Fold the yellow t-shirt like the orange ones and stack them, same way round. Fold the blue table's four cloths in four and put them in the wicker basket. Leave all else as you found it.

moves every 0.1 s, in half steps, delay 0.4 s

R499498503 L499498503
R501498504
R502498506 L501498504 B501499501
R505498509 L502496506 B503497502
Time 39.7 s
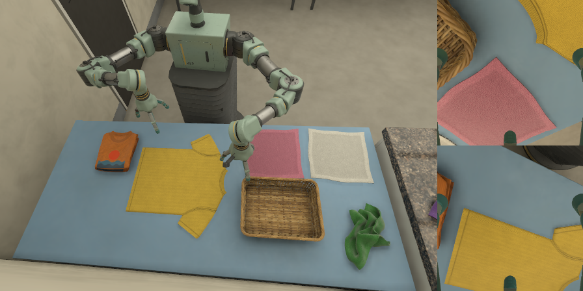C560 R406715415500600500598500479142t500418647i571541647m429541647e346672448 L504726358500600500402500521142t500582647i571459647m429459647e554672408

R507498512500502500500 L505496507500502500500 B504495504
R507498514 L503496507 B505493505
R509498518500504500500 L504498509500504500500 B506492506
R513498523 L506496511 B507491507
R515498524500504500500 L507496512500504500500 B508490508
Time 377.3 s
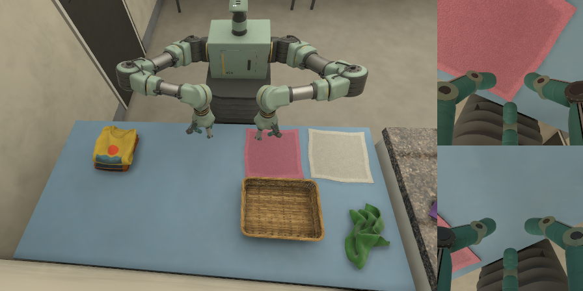C560 R471718393500600500459500591038t500473646i523514646m477514646e406653418 L534718386500600500441500419037t500527646i523487646m477487647e603653397

B499543499
B499537500
B500532500
B500525500
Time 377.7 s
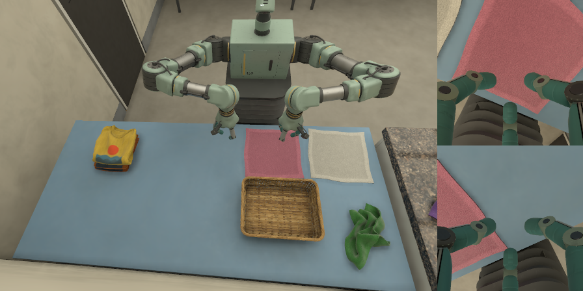C560 R494718391500600500459500591038t500473646i523514646m477514646e429653416 L558718384500600501441500419037t500527646i523487646m477487647e627653394

B500519500
B500512500
B500506500
hold
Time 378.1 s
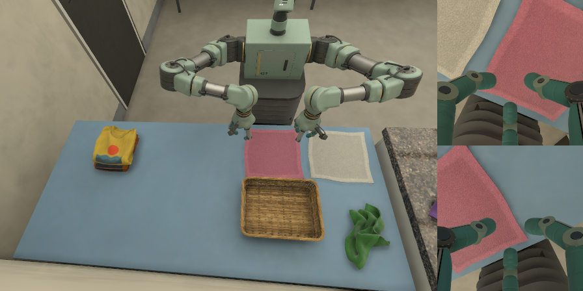C560 R510718389500600500459500591038t500473646i523514646m477514646e444653415 L573718382500600501441500419037t500527646i523487646m477487647e642653393

hold
hold
hold
hold
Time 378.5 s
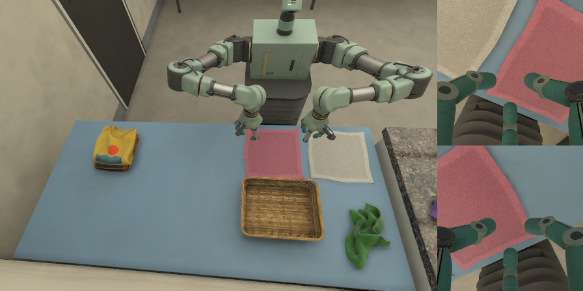C560 R516718388500600500459500591038t500473646i523514646m477514646e450653414 L579718382500600501441500419037t500527646i523487646m477487647e647653392

R500516500 L501516502
R496534500500498500500 L499534503500498500500
R493558498 L498558505
R492572496500496500500 L495572504
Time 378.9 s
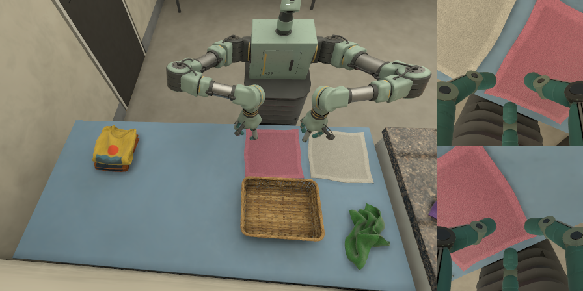C560 R515718388500600500460500591038t500473646i523514646m477514646e450653414 L578718382500600500441500419037t500527646i523487646m477487647e647653392

R492580495 L496580506500498500500
R494584496498496501500 L496584506498496501500
R495584498500496500500 L498584505498494501500
R496580500 L498580505
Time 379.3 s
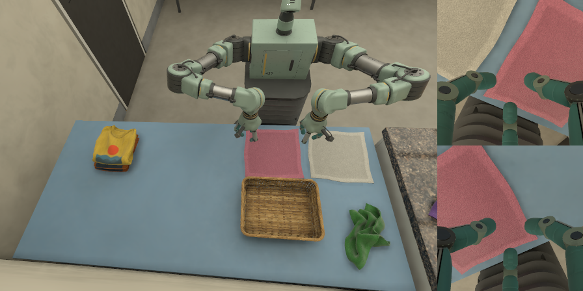C560 R515722388500600500459500591038t500473646i523514646m477514646e450655413 L578722382500600501442500419037t500527646i523487646m477487647e647656391

R497572499 L500574504
R498564501498498501500 L499566503
R499556503 L499556503
R499548503 L499546503
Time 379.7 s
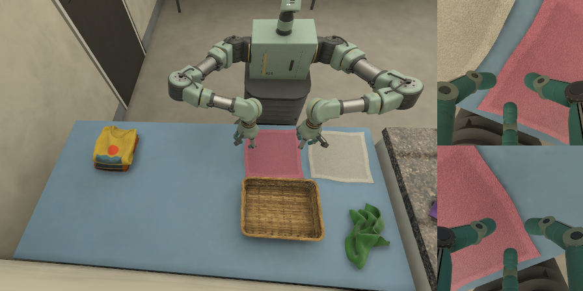C560 R513736387500600500457500590038t500473646i523514646m477514646e449664411 L577736382500600500443500418037t500527646i523487646m477487647e646665388

R499536503 L499536503
R501526502 L501526502
L501516502
hold
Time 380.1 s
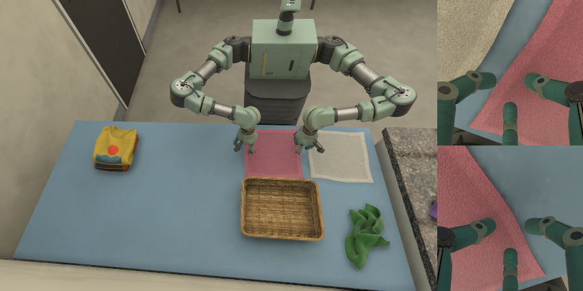C560 R513747387500600500456500590038t500473646i523514646m477514646e449671410 L577747383500600500444500417037t500527646i523487646m477487647e645672387

R501500502
hold
hold
hold
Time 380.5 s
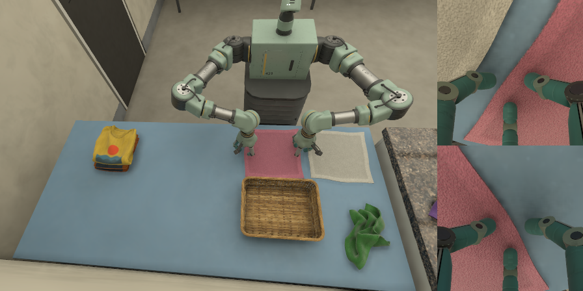C560 R513753387500600500456500590038t500473646i523514646m477514646e449674409 L577753383500600500444500417037t500527646i523487646m477487647e645676386

R501500502 L501500502
R501504502 L501504502
R501506502 L501506502
R501506502 L501506502
R499506503 L499506503
L501506502
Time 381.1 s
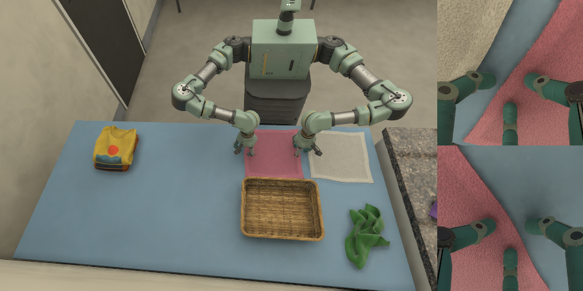C560 R513753387500600500456500590038t500473646i523514646m477514646e449675409 L577753383500600500444500417037t500527646i523487646m477487647e645676386

Rm500499501
hold
hold
Rt500504500i497498500m504498500 L501504502t500496500i496502500m504502500
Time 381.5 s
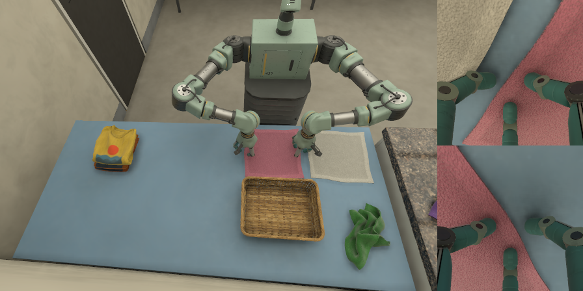C560 R513754387500600500456500590038t500473646i523514646m477514646e449675409 L577754383500600500444500417037t500527646i523487646m477487646e645677386

R501504502
Rt500504500m504498500 Lt500496500
R501502502t500504500i497498500m504498500 L501502502t500496500i496502500m503502500
Rt500504500i497498500 L501502502t500496500i496502500m503502500
Rt500504500i497498500m503498500 Lt500496500i496502500
